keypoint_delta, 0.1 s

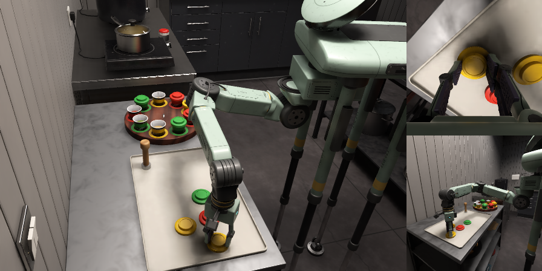R 83 825 674, 0 100 0, -92 0 39, 45. Base. Camera 1657, 3 57 82, 100 -5 0

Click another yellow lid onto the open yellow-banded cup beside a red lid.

R500500500494500502505500498 B500500500
